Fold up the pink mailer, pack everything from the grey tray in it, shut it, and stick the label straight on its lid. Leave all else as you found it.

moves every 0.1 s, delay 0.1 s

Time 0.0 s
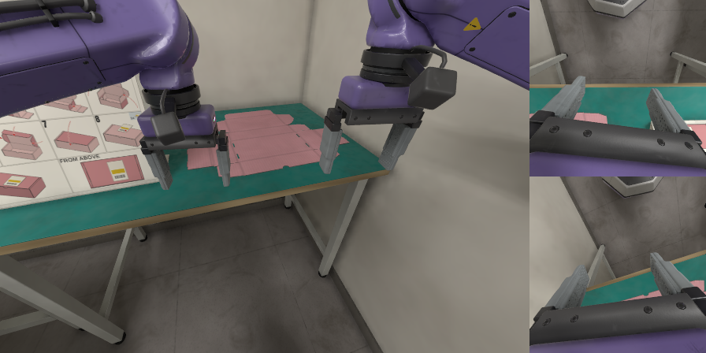C538 R534549311500600500400500491094e596529267 L466560313500600500400500491094e406523256 E495538

hold
R500499500 L500499500
R500496500e500497500 L500497500e500497500
R500492500e500493500 L500493500e500493500
R500488500e500488500 L500488500e500488500
R500484500e501484500 L500484500e500484500
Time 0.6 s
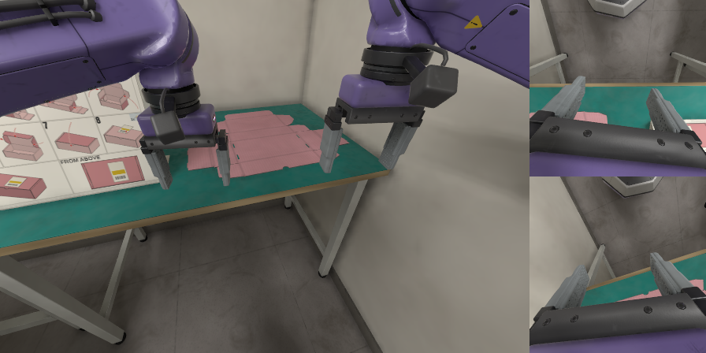C538 R534549311500600500400500491094e596529266 L466559313500600500400500491094e406524256 E495538

R500480500e501480500 L500480500e500479500
R500476500e500476500 L500476500e500476500
R500473499e499473499 L500472499e501474499
R500469499e497471498 L500469499e502473499
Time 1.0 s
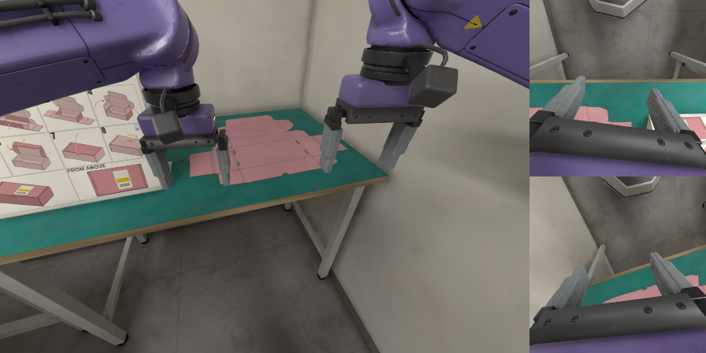C538 R534549311500600500400500491094e596530266 L466559313500600500400500491094e407524256 E495538

R500469500e498471498 L500469499e502473499
R500470500e498472499 L500471500e501473499
R500474500e500473500 L500473501e500473500
R500473500e500473500 L500473501e500473500
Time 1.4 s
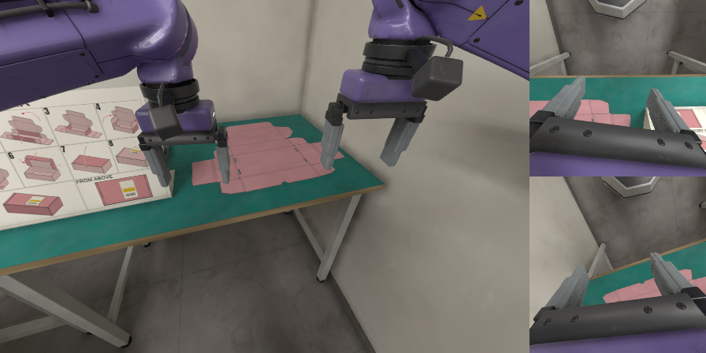C538 R534547311500600500400500491094e595529266 L466558313500600500400500491094e407524256 E495538

R500474500e501474501 L500474500e500473500
R500474500e500474500 L500474500e500473500
R500474500e500474500 L500473500e500474500
R500474500e500474500 L500474500e500474500
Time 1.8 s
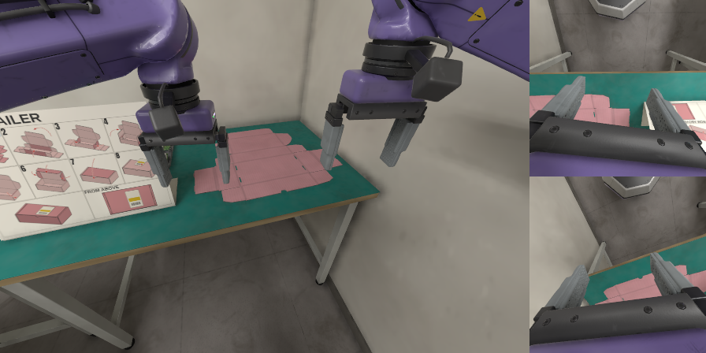C538 R534548311500600500400500491094e595529266 L466558313500600500400500491094e407524256 E495538

R500473500e499473500 L500473500e500474500
R500474500e500474500 L500474499e500474500
R500474500e500474500 L500474500e499474500
R500475500e501474501 L500475500e499474500
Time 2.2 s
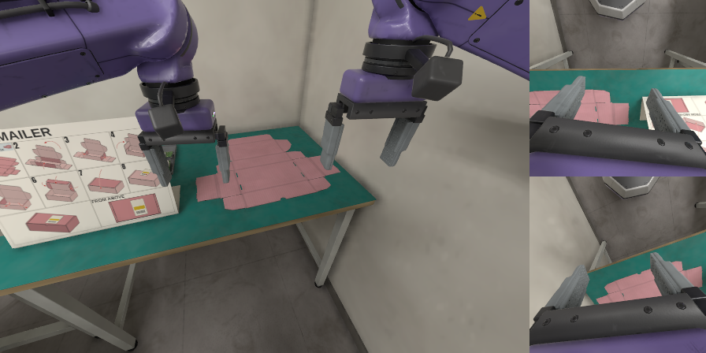C538 R534547311500600500400500491094e595529266 L466558313500600500400500491094e407524256 E495538

R500473500e500473500 L500474500e500473500
R500473500e500473500 L500473500e500473500
R500473500e500473500 L500473500e500473500
R500473499e500473500 L500472500e500473500
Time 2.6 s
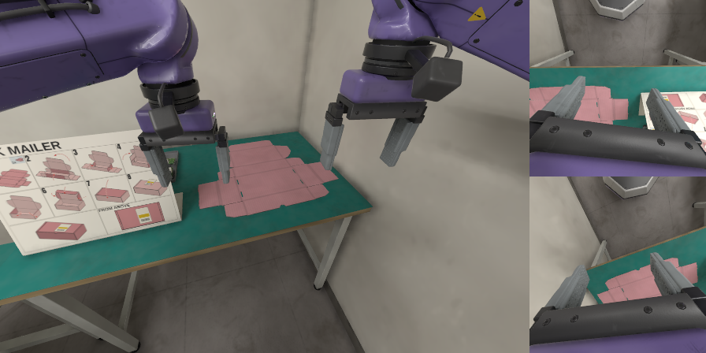C538 R534548311500600500400500491094e595529266 L466558313500600500400500491094e407524256 E495538

R500473500e500473500 L500473500e500473500
R500474500e500474500 L500474500e499474500
R500473500e499473500 L500473499e500474500
R500474500e500474500 L500474500e500474500
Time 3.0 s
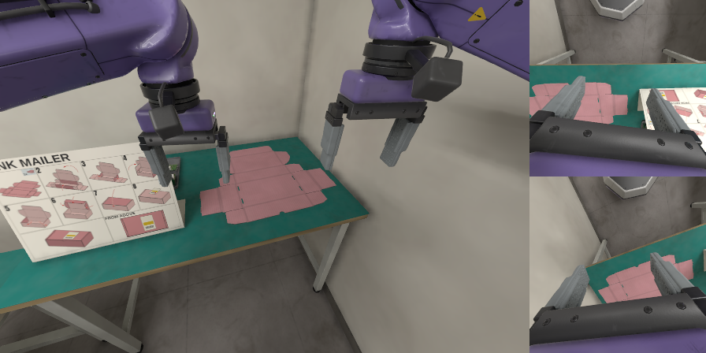C538 R534548311500600500400500491094e595529266 L466558313500600500400500491094e407524256 E495538

R500474500e500474500 L500474500e500474500
R500473500e500474500 L500474500e500474500
R500474500e500474500 L500474500e500474500
R500473500e500474500 L500473500e500474500
